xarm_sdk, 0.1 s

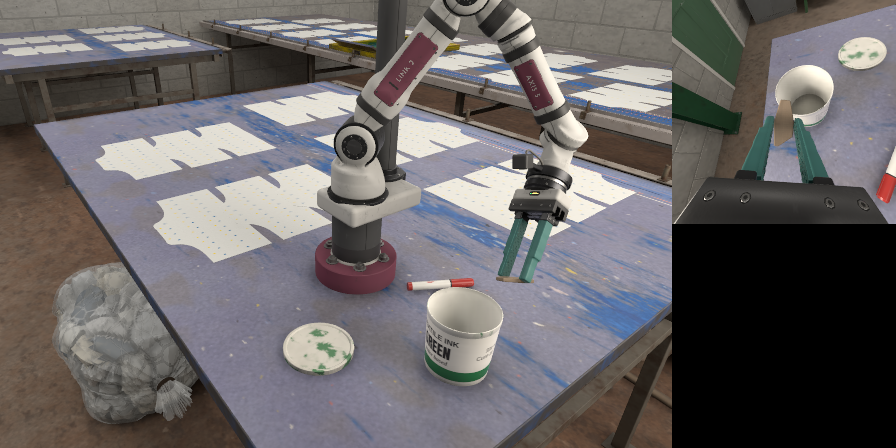R 330 50 157, 24 -66 -71, -94 3 -35, 29. Camera 672 -561 583, -70 53 -47, 60 80 1
arm.set_servo_cartesian([330.5, 49.8, 157.0, -153.7, -37.6, -108.8])
arm.set_gripper_position(306)

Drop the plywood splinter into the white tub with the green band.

arm.set_servo_cartesian([331.0, 48.9, 157.0, -153.6, -37.8, -108.4])
arm.set_gripper_position(226)
